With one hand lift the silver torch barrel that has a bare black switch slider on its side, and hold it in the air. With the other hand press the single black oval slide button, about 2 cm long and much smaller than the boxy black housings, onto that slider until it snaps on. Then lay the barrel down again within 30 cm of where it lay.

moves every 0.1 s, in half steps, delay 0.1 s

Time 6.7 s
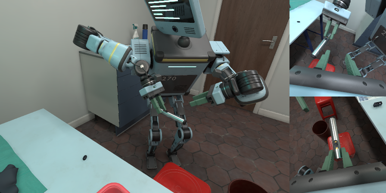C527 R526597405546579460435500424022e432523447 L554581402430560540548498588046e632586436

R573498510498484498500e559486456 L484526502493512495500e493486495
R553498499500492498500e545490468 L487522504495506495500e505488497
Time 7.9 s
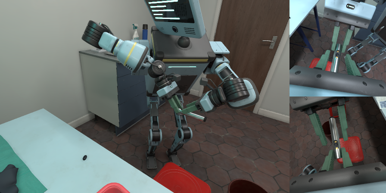C527 R544596407552579466444501417022e447519435 L548591404437565542556500583046e629586435

L498524502500500500490
L500518500
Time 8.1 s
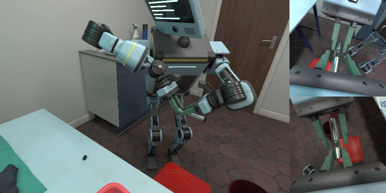C527 R544596407552579466444501417022e447519435 L547594404437565542556500583046e630588436

L500510500
L500504500
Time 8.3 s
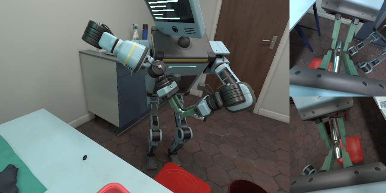C527 R544596407552579466444501417022e447519435 L547596404437565542556500583036e630589436

L500502500
L500502500500500500464
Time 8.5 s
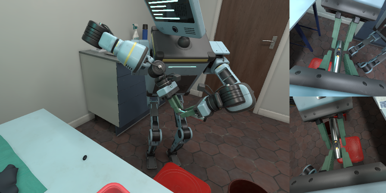C527 R544596407552579466444501417022e447519436 L547597404437565542556500583036e630589436

L500500500
hold
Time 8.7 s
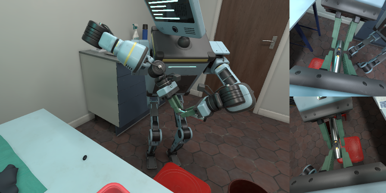C527 R544596407552579466444501417022e447519435 L547597404437565542556500583023e630589436

hold
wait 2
R498500498500500500520
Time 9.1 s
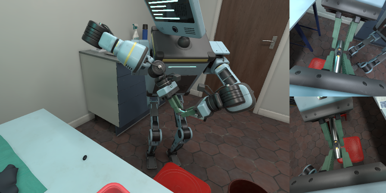C527 R544596407552578466445501417022e447519436 L547597404437565542556500583023e630589436

hold
R500500500
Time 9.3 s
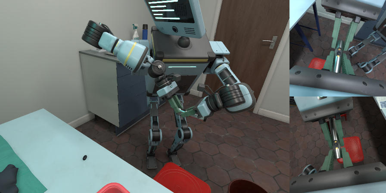C527 R544596407552578466445501417030e446519436 L547597404437565542556500583023e630589436

hold
R487496504
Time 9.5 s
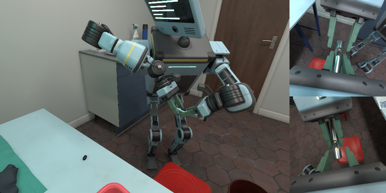C527 R544596407552578466445501417042e446519436 L547597404437565542556500583023e630589436

R462486509500502500500
R433478503498510500500
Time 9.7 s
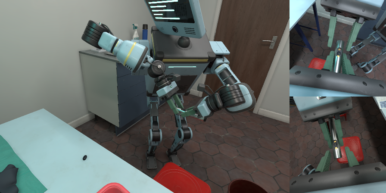C527 R543596407552579466445501417042e445519437 L547597404437565542556500583023e630589436

R409476488498518500500e422520568
R396480476500524500500e413540575
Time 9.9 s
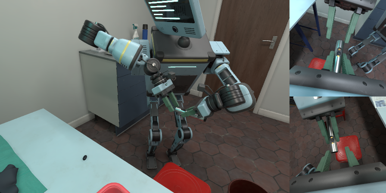C527 R536593407551578464442500419042e439519442 L547597404437565542556500583023e630589436

R393486471500526500500
R391494473498528500497
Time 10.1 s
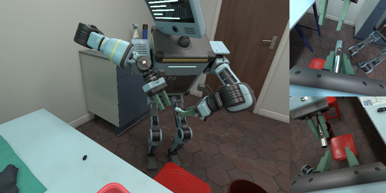C527 R525591405548578459435500424042e429523451 L547597404437565542556500583023e630589436

R389498473498530500500
R387502472498532500500
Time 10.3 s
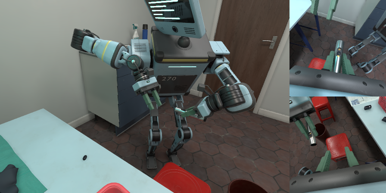C527 R513590402544577454428500431039e421530459 L547597404437565542556500583023e630589436

R387506468500534500500
R390512461500536500500
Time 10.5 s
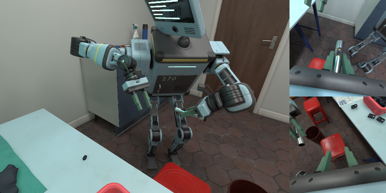C527 R501590399539577449420500440039e414541468 L547597404437565542556500583023e630589436

R394516451498536500500
R397520443498534500496
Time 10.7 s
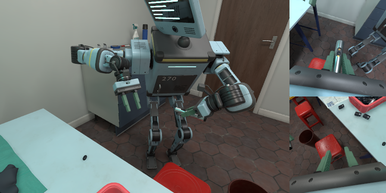C527 R492591397534577446415501447039e411552473 L547597404437565542556500583023e630589436

R398524438498534500500
R404528436498534502500
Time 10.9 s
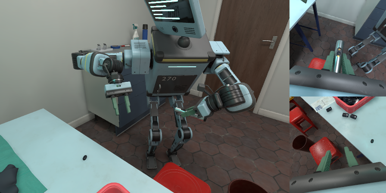C527 R478593390526576440408501461036e410560476 L547597404437565542556500583023e630589436

R408534435498536502500
R414540434498534502500
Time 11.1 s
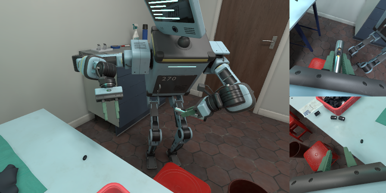C527 R468597383518576437404501473035e410562477 L547597404437565542556500583023e630589436

R418548432498534502500
R432554436496532499500e514438456
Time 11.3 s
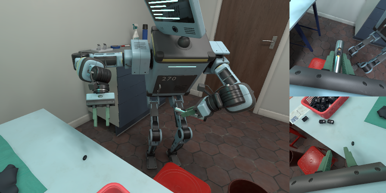C527 R459601376510575435401500485035e410558475 L547597404437565542556500583023e630589436

R447556444496528499500e521446446
R467554459498520502500e521462450
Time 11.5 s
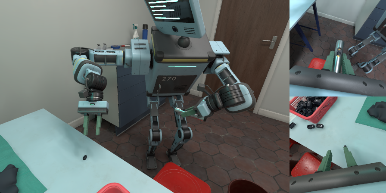C527 R451607369502575434400500498035e411551471 L547597404437565542556500583023e630589436

R483544474500512502500
R496530485500506500500
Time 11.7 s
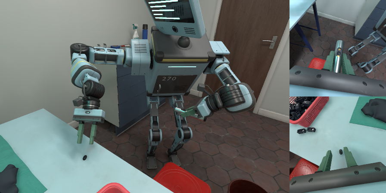C527 R447613364496574433400500506035e414547465 L547597404437565542556500583023e630589436

hold
hold
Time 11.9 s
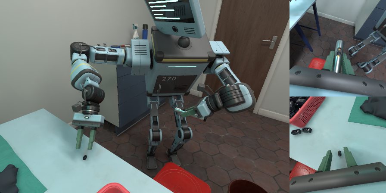C527 R446616363494574433400500508035e415545462 L547597404437565542556500583023e630589436

hold
R500500500
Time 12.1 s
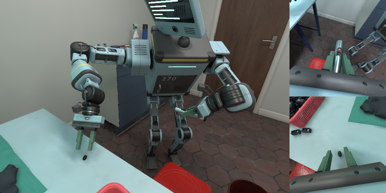C527 R446616362495574433400500508035e416545462 L547597404437565542556500583023e630589436

R498506498
R499518494500502500500
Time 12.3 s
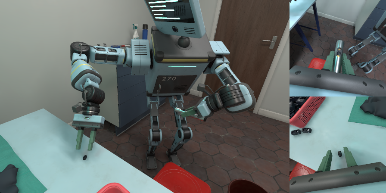C527 R446617362495574433400500508035e416545462 L547597404437565542556500583023e630589436

R499528492
R499528492
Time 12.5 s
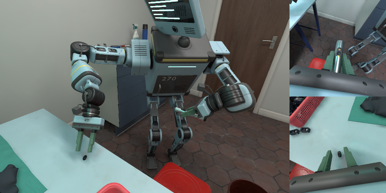C527 R446618362494574433400500509035e416545460 L547597404437565542556500583023e630589436

R499524496
R500520498
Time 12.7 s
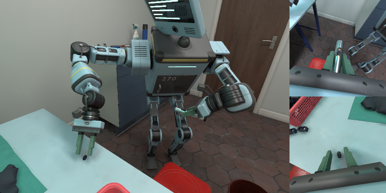C527 R446622361494574433400500509035e417545458 L547597404437565542556500583023e630589436

R500516500
R500512500500502500500
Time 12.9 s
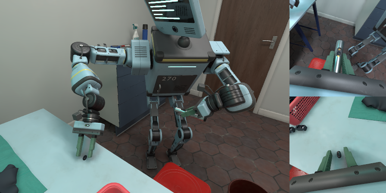C527 R446624361494574433400500509035e418545457 L547597404437565542556500583023e630589436

R500508500
R500508500
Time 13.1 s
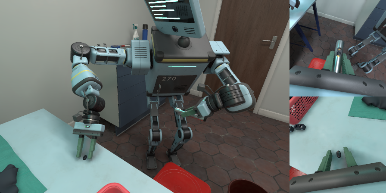C527 R446625361493574433400500510035e418546456 L547597404437565542556500583023e630589436

hold
hold
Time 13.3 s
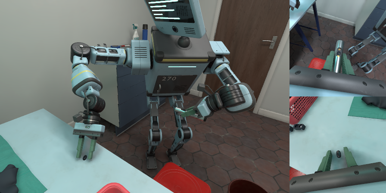C527 R446626361493574433400500510035e418546456 L547597404437565542556500583023e630589436

hold
R500500500
R500496502500500500490
hold
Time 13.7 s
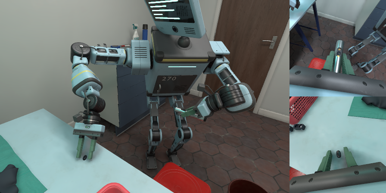C527 R446626361493574433401500510035e418546456 L547597404437565542556500583023e630589436

hold
hold
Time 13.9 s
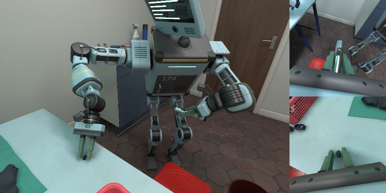C527 R446625361493574433400500510025e418546457 L547597404437565542556500583023e630589436

R500498498500500500474
hold
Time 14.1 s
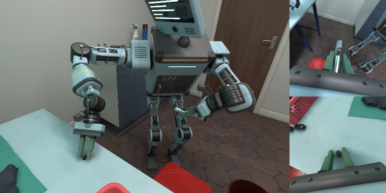C527 R446625361493574433400500510025e418546457 L547597404437565542556500583023e630589436

R500500500
hold
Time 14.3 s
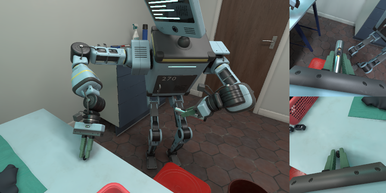C527 R446625361493574433400500510012e418546456 L547597404437565542556500583023e630589436

R500496500
R504472503500498500500
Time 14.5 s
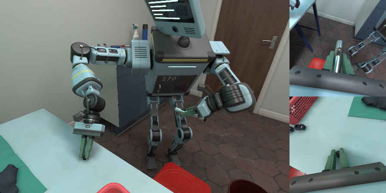C527 R446625361493574433400500510012e418546456 L547597404437565542556500583023e630589436

R507446507500496500500
R520424517500488500500e480498544
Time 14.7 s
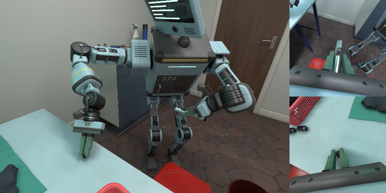C527 R446623361493574433400500509012e417545458 L547597404437565542556500583023e630589436

R537412527500480500500e477508551
R551414539500474500500e477520553
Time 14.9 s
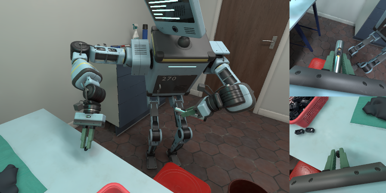C527 R449612363498574433400500503012e415545462 L547597404437565542556500583023e630589436

R562424549502472500500e482530542
R571434554502472500500
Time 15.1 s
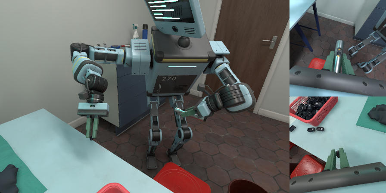C527 R455603368504574433400500493012e413547468 L547597404437565542556500583023e630589436

R577444555500470500500
R581452558500470500500
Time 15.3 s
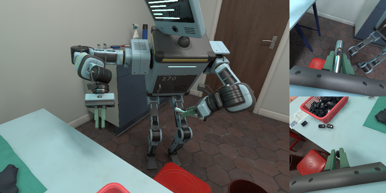C527 R463596374511574434401500483012e411550472 L547597404437565542556500583023e630589436

R585456560500470500500
R589464559500470498500
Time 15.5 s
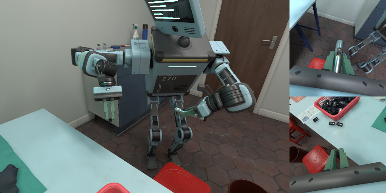C527 R472591380518574435404499472012e411552473 L547597404437565542556500583023e630589436

R593470557500470498500
R595474555502470500500
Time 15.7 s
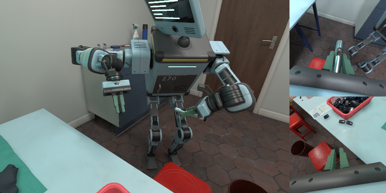C527 R482587387526574438408500461012e411551473 L547597404437565542556500583023e630589436

R600478554502468500500
R602484548500468500500
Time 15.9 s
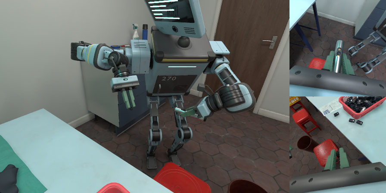C527 R492584393532574442413500451012e412545472 L547597404437565542556500583023e630589436

R605490543500468498500e538426457
R608494535500468498500
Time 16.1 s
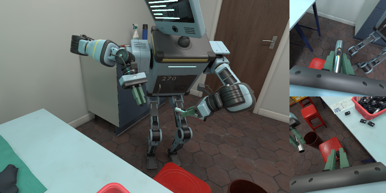C527 R500583396537574445417499444012e415536468 L547597404437565542556500583023e630589436

R609498529500468498500
R609506531500470498500
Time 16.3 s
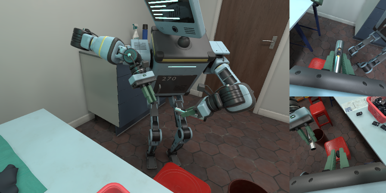C527 R515582401545574451427500432012e420528463 L547597404437565542556500583023e630589436

R607512533500472498500
R597518525500474500500
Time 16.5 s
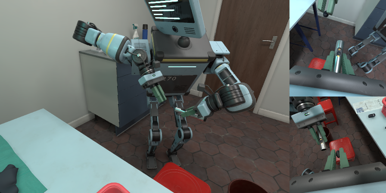C527 R526583405550574456434500425012e428520456 L547597404437565542556500583023e630589436

R584520518500478500500e567482437
R562520506500488498500e549498448
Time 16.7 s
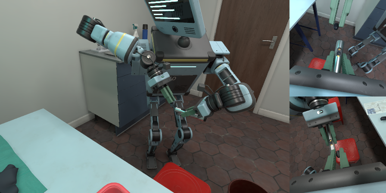C527 R536585407554575461442500419012e436515449 L547597404437565542556500583023e630589436

R541518496
R521510495
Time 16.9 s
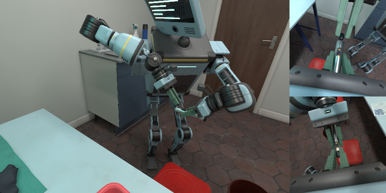C527 R542587408555575463444500417012e442514443 L547597404437565542556500583023e630589436

hold
hold
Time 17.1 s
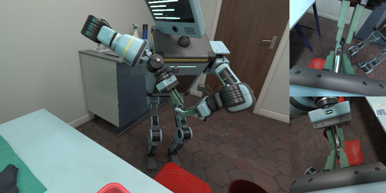C527 R544588407556574463444500417012e444514441 L547597404437565542556500583023e630589436

hold
hold
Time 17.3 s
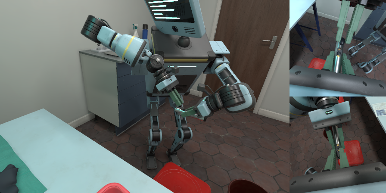C527 R544588407556574463444500417012e444514441 L547597404437565542556500583023e630589436

R509502491
R518502484
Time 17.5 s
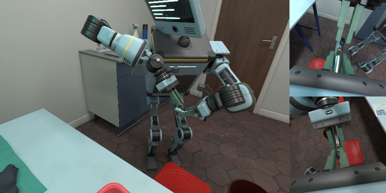C527 R544588407556574463444500417012e444514441 L547597404437565542556500583023e630589436

R523504483e521506481
R522504485e515514478
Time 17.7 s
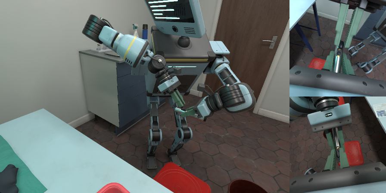C527 R546588406556574463444500417012e447514439 L547597404437565542556500583023e630589436

R516506488e509516481
R509508493e502516486
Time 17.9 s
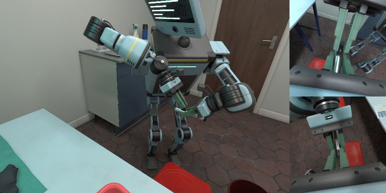C527 R549589404556574463444500417012e449515437 L547597404437565542556500583023e630589436

R503508496e497516492
R500508498
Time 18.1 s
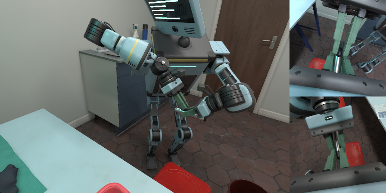C527 R549590403556574463444500417012e449517435 L547597404437565542556500583023e630589436

R500508500
R500508500
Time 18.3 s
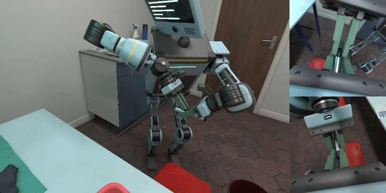C527 R549591403556574463444500417012e449519434 L547597404437565542556500583023e630589436

hold
R498504500
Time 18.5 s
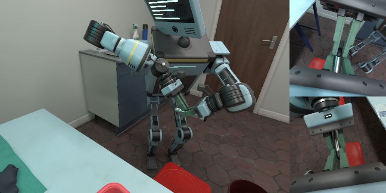C527 R549591403556574463444500417012e449519434 L547597404437565542556500583023e630589436

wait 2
R500506500
R500510500
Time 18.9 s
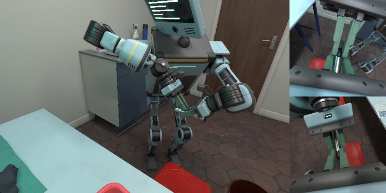C527 R549591403556574463444500417012e449519434 L547597404437565542556500583023e630589436

R500512500
R500514500
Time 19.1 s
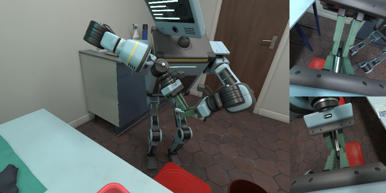C527 R549592403556574463444500417012e449519434 L547597404437565542556500583023e630589436

R500516500
R500516500
